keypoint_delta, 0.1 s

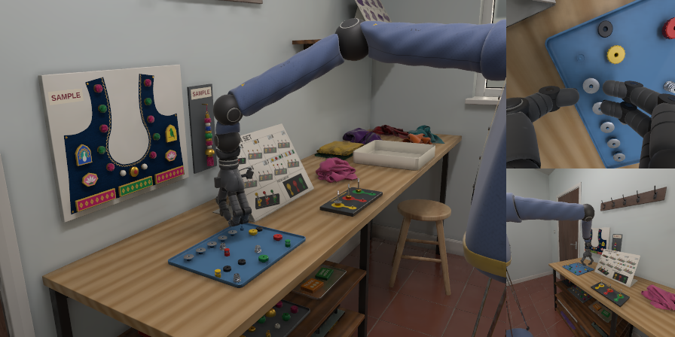R -86 530 1319, 0 100 0, 51 0 -86, 29, tips 0 -27 159, 15 25 160, -15 25 160. Camera 581, -1 26 96, 100 4 0

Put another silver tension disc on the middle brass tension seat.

R500519499t500500500i500501500m500501500
